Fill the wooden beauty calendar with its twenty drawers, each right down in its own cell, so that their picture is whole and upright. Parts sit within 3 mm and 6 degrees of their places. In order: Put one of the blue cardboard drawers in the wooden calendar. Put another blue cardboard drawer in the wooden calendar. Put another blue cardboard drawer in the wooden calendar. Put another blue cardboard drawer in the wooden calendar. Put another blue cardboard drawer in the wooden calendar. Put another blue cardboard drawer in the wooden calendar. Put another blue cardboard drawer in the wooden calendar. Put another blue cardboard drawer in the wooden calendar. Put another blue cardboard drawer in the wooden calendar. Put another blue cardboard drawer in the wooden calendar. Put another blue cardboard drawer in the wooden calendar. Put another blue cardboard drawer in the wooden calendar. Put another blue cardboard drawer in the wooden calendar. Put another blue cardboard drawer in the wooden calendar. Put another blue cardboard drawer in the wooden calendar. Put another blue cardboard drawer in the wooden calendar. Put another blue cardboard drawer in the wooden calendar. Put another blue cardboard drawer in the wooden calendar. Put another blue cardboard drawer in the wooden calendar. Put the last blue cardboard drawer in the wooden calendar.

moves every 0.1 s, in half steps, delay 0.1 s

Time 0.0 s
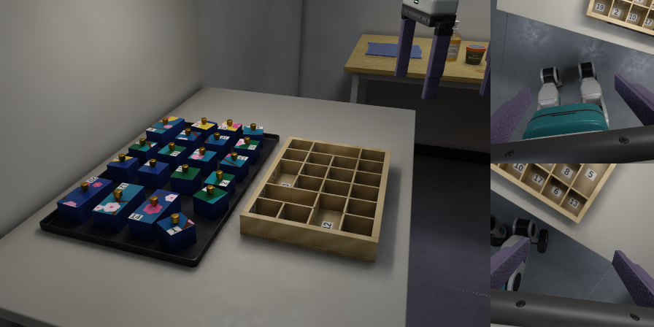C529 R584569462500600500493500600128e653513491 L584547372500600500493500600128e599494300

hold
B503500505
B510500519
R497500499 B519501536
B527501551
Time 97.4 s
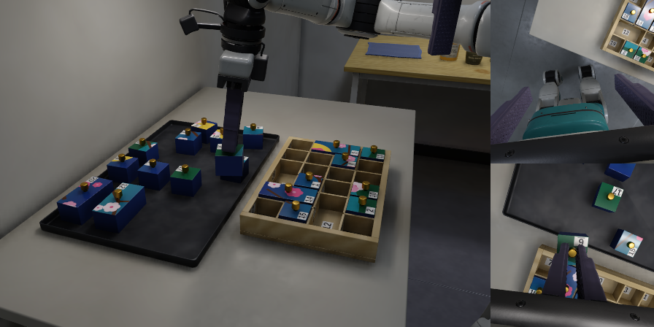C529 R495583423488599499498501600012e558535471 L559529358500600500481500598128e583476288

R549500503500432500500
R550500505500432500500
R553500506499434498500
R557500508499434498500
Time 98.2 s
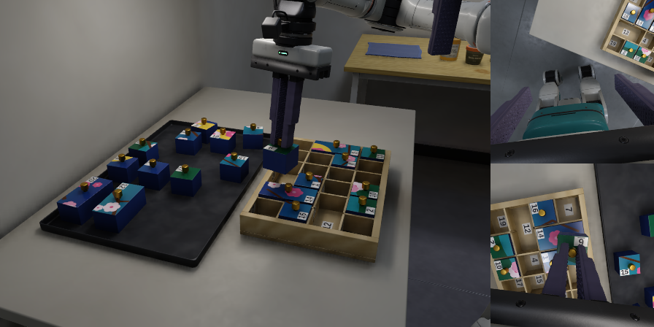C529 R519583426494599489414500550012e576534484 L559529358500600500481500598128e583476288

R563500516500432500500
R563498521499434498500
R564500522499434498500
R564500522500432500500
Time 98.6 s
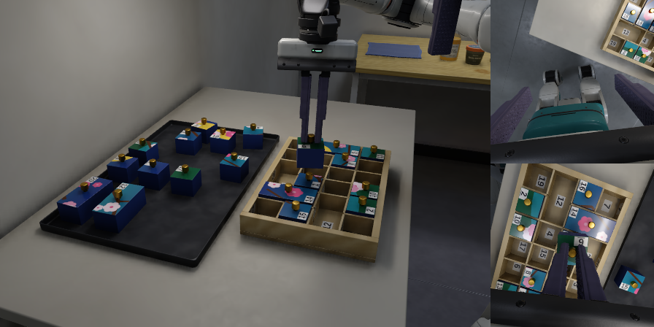C529 R531583430499599487400500509012e583533488 L559529358500600500481500598128e583476288

R563500525500432500500
R563500530500432500500
R562500531500432500500
R563500532500432500500
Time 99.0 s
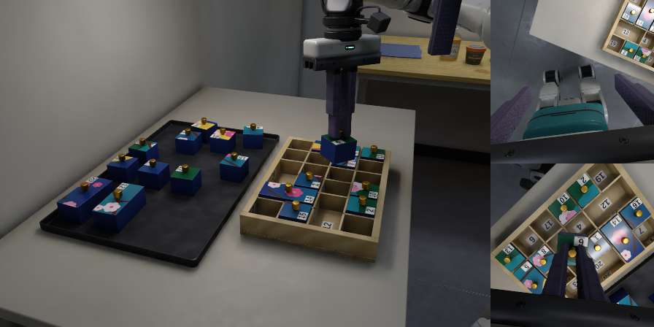C529 R547583436505599489412499453012e599530492 L559529358500600500481500598128e583476288

R561500533500432500500e557494508
R558500537500434500500e556498504
R553504535500436500500e556498502
R544520531501448497500
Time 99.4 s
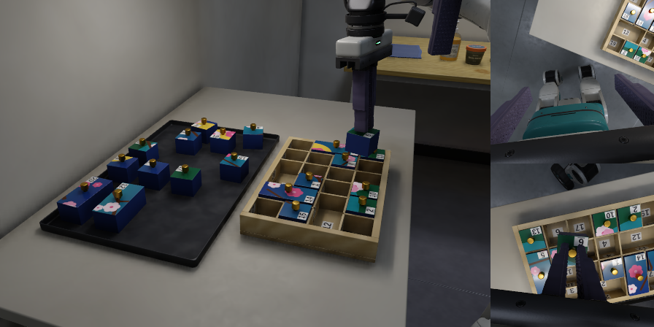C529 R560584444510599493445499416012e612529494 L559530358500600500481500598128e583476288

R530536522501462497500
R516544512500480500500
R505540504
R500522500
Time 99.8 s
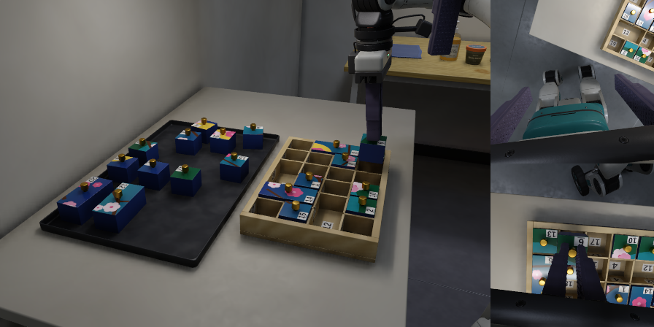C529 R564592447512599495461500408012e618528493 L559529358500600500481500598128e583476288

R500506500500500500500
R500500500
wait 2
R499504498
R499510498501500502500
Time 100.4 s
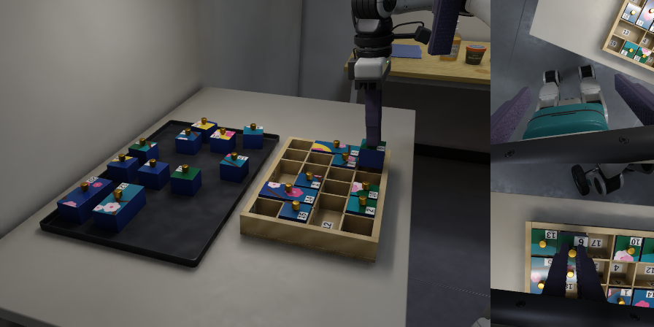C529 R564593447512599495461500408012e618528493 L559529358500600500481500598128e583476288

R499512498
R500512500
R500510500
R500510500
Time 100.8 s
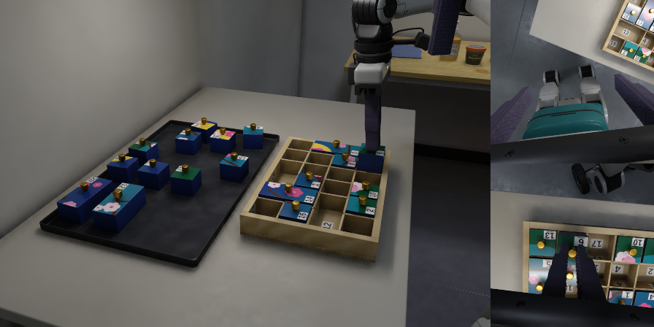C529 R564596447511599495461500408013e618528493 L559529358500600500481500598128e583476288

R499512498
R500512500
R500510500
R500510500
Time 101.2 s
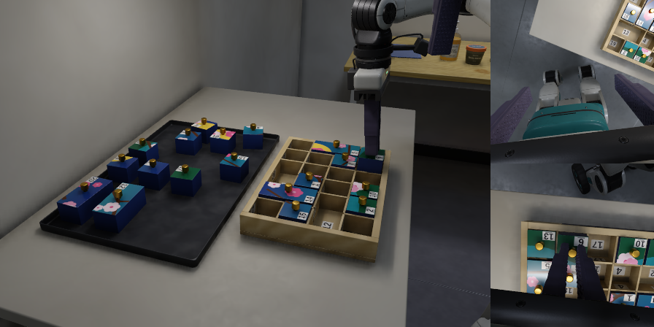C529 R564598447511599495461500408012e618527493 L559529358500600500481500598128e583476288

R500512500
R500512500
R500510500
R500510500
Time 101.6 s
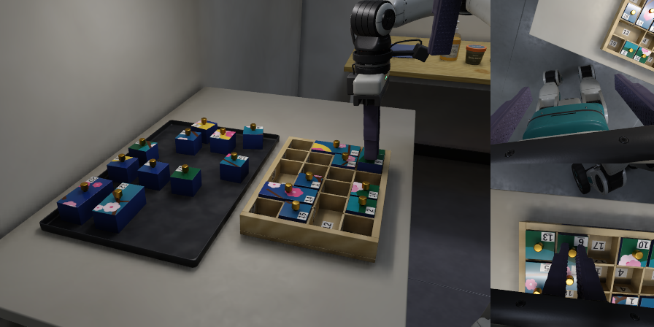C529 R564601446511599495461500408012e617527493 L559529358500600500481500598128e583476288

R500512500
R500512500
R500510500
R500510500
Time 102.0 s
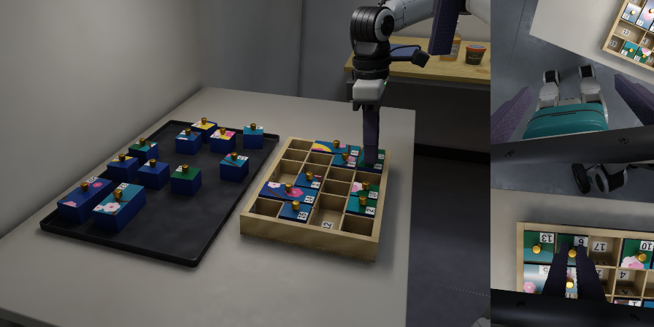C529 R564603447511599495461500408012e617527493 L559529358500600500481500598128e583476288

hold
hold
hold
R500500500
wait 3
R500500500500500500520
hold
hold
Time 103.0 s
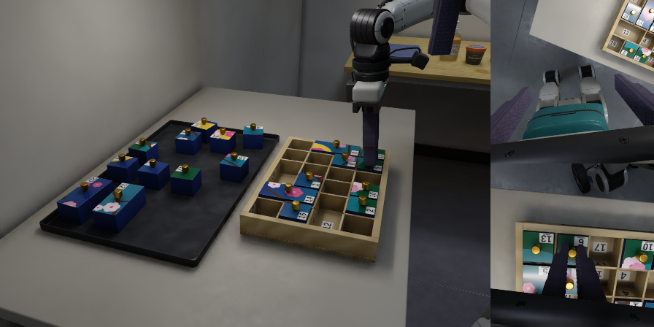C529 R564604446511599495461500408012e617527493 L559529358500600500481500598128e583476288

hold
hold
hold
R500496500
R500482500
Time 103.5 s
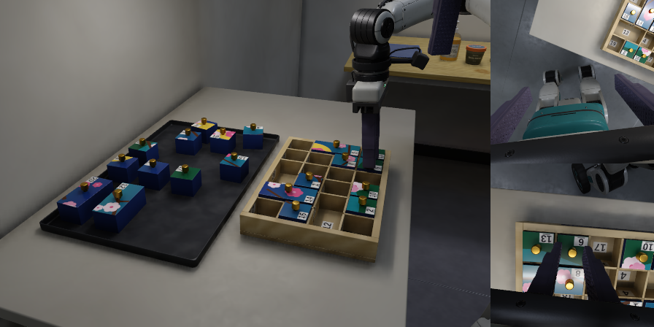C529 R564604446511599495461500408032e617527493 L559529358500600500481500598128e583476288

R496466500
R485450501
R465448503501500502512
R433464506502500504500
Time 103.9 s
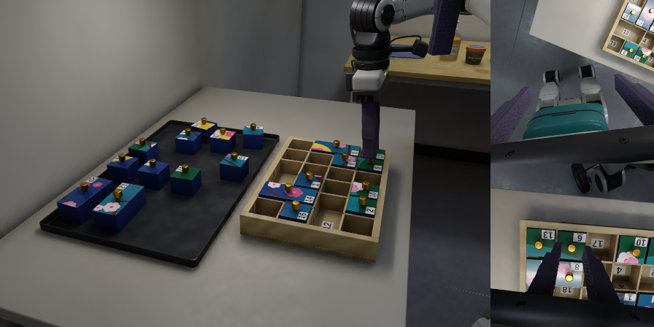C529 R561595447510599495461500408032e615528493 L559529358500600500481500598128e583476288

R410480510502500504500
R399492511502500504500
R396500510503500505500
R396502513
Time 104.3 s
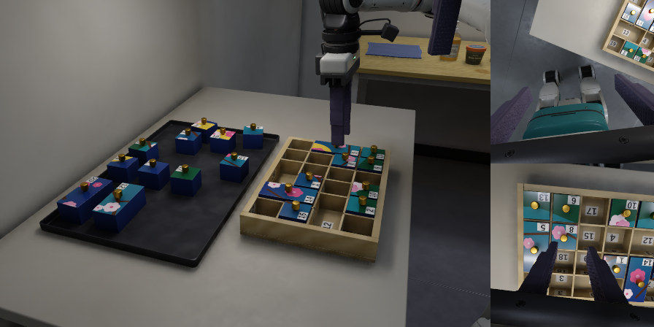C529 R542591449508600496461500408044e597531492 L559529358500600500481500598128e583476288

R396502513503500505500
R395500511504500507500
R395500511504500507500
R396500513504500507500e428508466
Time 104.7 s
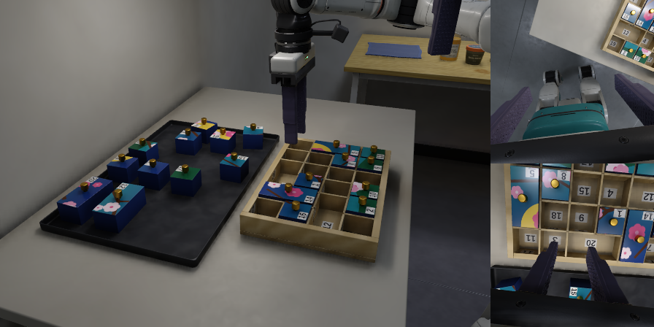C529 R519591451505600498461500408044e579535486 L559529358500600500481500598128e583476288

R397504512504498507500e433502463
R402512512504498507500
R420520511504500507500
R452528508
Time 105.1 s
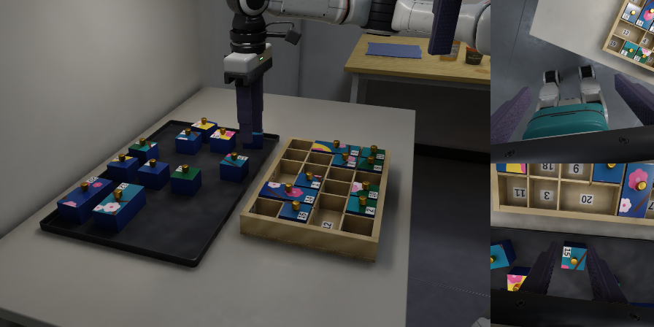C529 R498593453502600499461500408044e566537478 L559529358500600500481500598128e583476288

R478526505
R493514504
R498504501
hold
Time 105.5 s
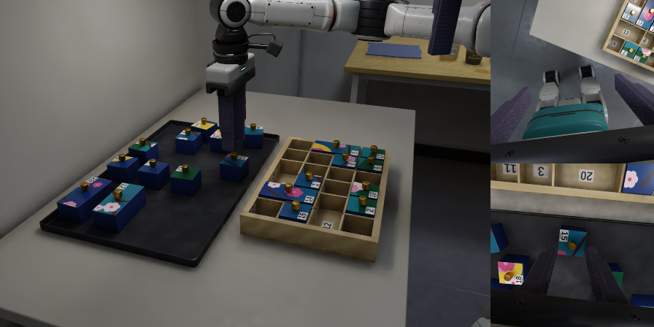C529 R494597454500600500461500408044e564538477 L559529358500600500481500598128e583476288

hold
R501518502500500500488
R501536502
R501542502
